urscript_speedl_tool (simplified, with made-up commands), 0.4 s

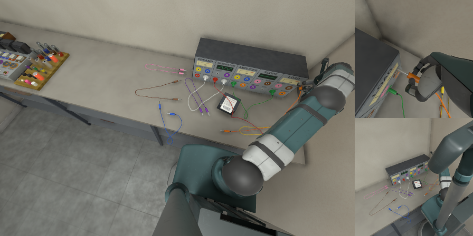R 754 680 513, -33 84 43, 85 46 -24, 2, tips 20 35 106, 20 58 107, 7 45 63. Base. Camera 1719, 0 91 41, 100 0 0

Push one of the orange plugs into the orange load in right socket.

speedl(in_tool([-0.027, 0.043, 0.079, 0.00, 0.00, 0.00]), a=5)
rq_move(255)
set_thumb([0.000, 0.000, 0.000])
set_index([0.000, 0.000, 0.000])
set_middle([0.000, 0.000, 0.000])
set_base([0.000, 0.000, 0.000])
